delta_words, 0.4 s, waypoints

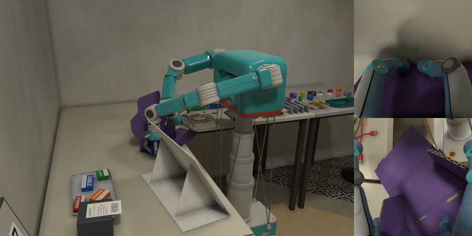R 13 658 1660, 32 79 52, -44 61 -66, 126, tips 0 -82 118, 82 0 117, 0 78 122, -82 0 118. L -121 699 1438, -1 100 0, -98 -1 -20, 22, tips 0 17 121, 16 0 121, 0 -18 118, -10 0 117. Base. Camera 1538, 0 34 94, 100 1 0

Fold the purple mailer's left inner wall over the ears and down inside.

R down 9 away 3 tipaway 2 tipright 1t500500500i500500500m500515482r501500501 L up 3 away 3 ccw 3 open 56t500530502i534500502m500474506r455500505 B500500500
